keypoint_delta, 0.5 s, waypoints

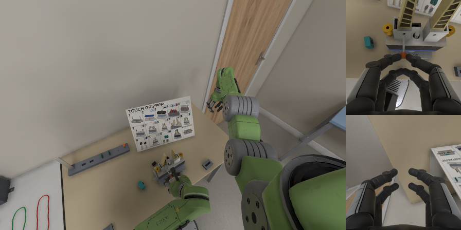R 279 621 623, 0 100 0, -98 0 -21, 22, tips 18 -19 146, 18 19 147, -18 19 146, -18 -19 146. L -1 697 198, -30 83 47, 84 0 54, 7, tips 18 11 146, 18 -11 146, -18 -5 145, -18 5 145. Base. Camera 822, 0 74 67, 100 0 0

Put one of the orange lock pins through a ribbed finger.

R500500501495500499504500500i500501500m500500500r500500500 L498499505495500497507500504t500479489i500530483m500527483r500472483 B500500500
